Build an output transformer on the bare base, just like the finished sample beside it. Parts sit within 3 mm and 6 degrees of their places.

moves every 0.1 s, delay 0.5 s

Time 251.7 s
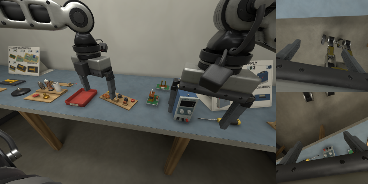C533 R536546299500600500409500542110e596519270 L464548327500600500591500458110e400491294 E526534

hold
B501500503
B503500510
B507500519
B511500529
B515501539
L499500500 B518501548
R499500501 B520501555
B522501562
B525501568
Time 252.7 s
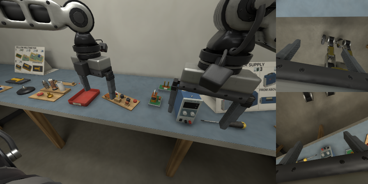C533 R536546299500600500409500542110e597519268 L464548327500600500591500458110e401491295 E526534

B527502573
B528502577
R499500500 B529502580
L499500500 B530502582
B530503582
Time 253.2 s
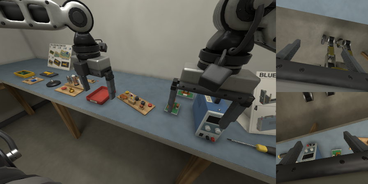C533 R536546299500600500409500542110e597519266 L464548327500600500591500458110e401491295 E526534

B529503581
B528502579
B527502576
B526501571
B524501565
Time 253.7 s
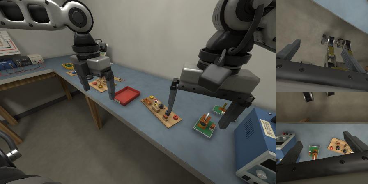C533 R536546299500600500409500542110e597519265 L464548327500600500591500458110e401491295 E526534

B522501559
B519501552
B516501543
B512501534
L501500499 B509500525
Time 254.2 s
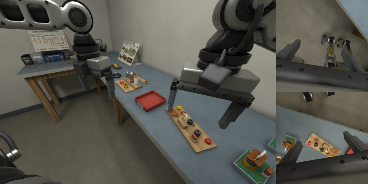C533 R536546299500600500409500542110e597519266 L464548327500600500591500458110e401491295 E526534

R501500499 B505500516
L502500500
hold
hold
hold
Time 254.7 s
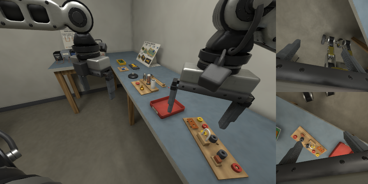C533 R536546299500600500409500542110e596519268 L464548327500600500591500458110e400491294 E526534

hold
R500499500 L500499500
R500494500e500494500 L500494500e500494500
R500486500e500486500 L500486500e500486500
R500479500e500479500 L500479500e500480500
R500475500e499477500 L500475500e500478499
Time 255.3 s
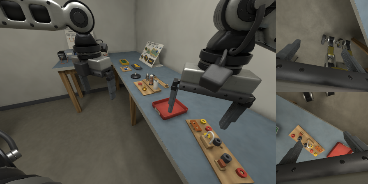C533 R536547299500600500409500542110e596519269 L464548327500600500591500458110e400491294 E526534

R500476500e499477500 L500476500e500478499
R500478500e500478500 L500478500e500479500
R500481500e500480500 L500481500e500479501
R500486500e501484500 L500487500e500482501
L500495500
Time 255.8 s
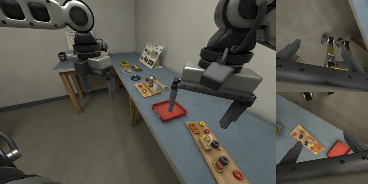C533 R536546299500600500409500542110e596519269 L464547327500600500591500458110e400492294 E526534

hold
hold
hold
hold
E497501
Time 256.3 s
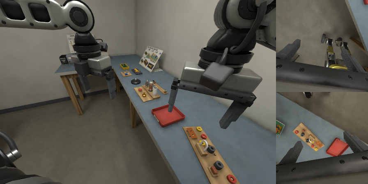C533 R536546299500600500409500542110e596519270 L464548328500600500591500458110e400491294 E526534

E480504
E452511
E418518
E387525
E364531
E351533
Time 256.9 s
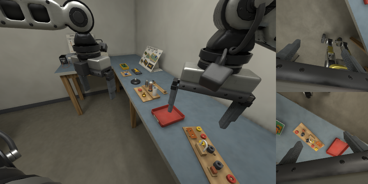C533 R536546299500600500409500542110e596518270 L464548327500600500591500459110e400491293 E525534

E351534
E363531
E386526
E417518
hold
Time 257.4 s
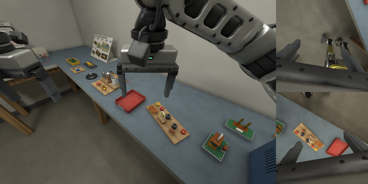C540 R499544309500600500400500492110e566516313 L422546299500600500600500508110e383489238 E496540

hold
hold
hold
hold
hold
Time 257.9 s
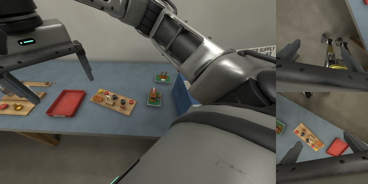C548 R454542295500600500425500434110e505514338 L399544241500600500575500566110e404486169 E459548

hold
R499493502e503490500
R498489506500502500492e508481500
R495499514500507500500e513481502
R492514521500512500491e516487505
R490526529500516500500e517492506
R490533533500517500491e514502507
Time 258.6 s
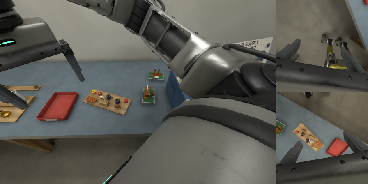C549 R451542293500600500428500431110e500514339 L399544236500600500572500569110e407486165 E457549

R489536535500518500500
R487537535500518500491
R487537535500518500500
R487537534501517501491
R488537534501517501500
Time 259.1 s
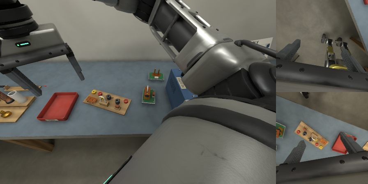C549 R448548304500600500416500446084e507507340 L399544236500600500572500569110e407486165 E457549

R489537534500518500492
R490537534500518500500
R490537534501517500491
R489537534501517501500
R488536534501518501491
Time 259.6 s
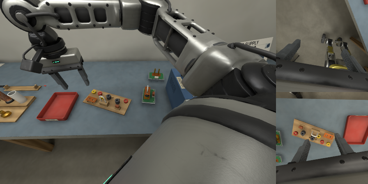C549 R441567322500600500403500476066e509516344 L399544236500600500572500569110e407486165 E457549

R488535532500518500500
R489532529500517500495
R491526522501514501500
R493520517501511501500
R495517513500507500500
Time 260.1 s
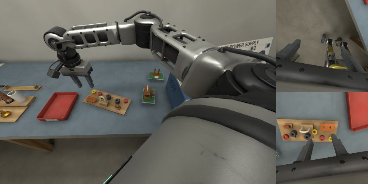C549 R435587340500600500400500509040e507526344 L399544236500600500572500569110e407486165 E457549

R496517510
R497517507
R498514505501500501500
R498508502
hold
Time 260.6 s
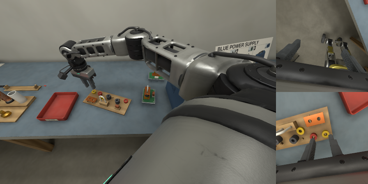C549 R430602353501600500406500535035e500535340 L399544236500600500572500569110e407486165 E457549

R500500500
hold
R500501500
R500508500
R501515500
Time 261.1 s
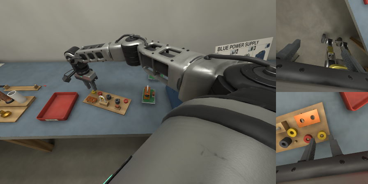C549 R429608356500600500407500536035e497539337 L399544236500600500572500569110e407486165 E457549

R501517500
R501514499
R500508500
R500503500
hold
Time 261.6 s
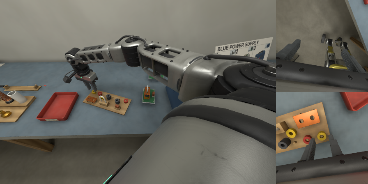C549 R429611356500600500407500536035e497539337 L399544236500600500572500569110e407486165 E457549

R500500500500500500483
R500500500
hold
hold
hold
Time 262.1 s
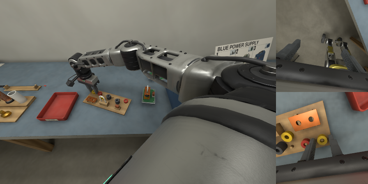C549 R430616356500600500407500536035e496543336 L399544236500600500572500569110e407486165 E457549

hold
R501490500
R503481501
R512475505499504500500
R522476510499508500500
R534482516500511500500
R542490519500514500500
